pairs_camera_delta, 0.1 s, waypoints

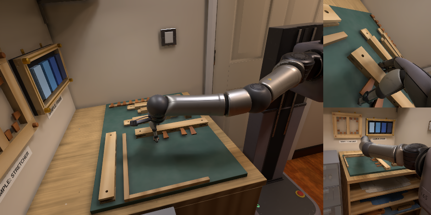R -27 100 720, 7 86 51, -16 -49 85, 81, tips 13 -8 104, 18 85 105, 3 86 105, -10 86 102. Base. Camera 449, -8 -88 -46

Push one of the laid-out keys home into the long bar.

position x=+0 y=-1 z=+0 rotation rx=-1.9 ry=+0.3 rz=-0.2 grip=-2 thumb thumb_x=+0 thumb_y=+1 thumb_z=+0 index index_x=+0 index_y=+2 index_z=+0 middle middle_x=+0 middle_y=+0 middle_z=+0 ring ring_x=+0 ring_y=+0 ring_z=+0 | base forward=+0 left=+0 turn_left=+0.0
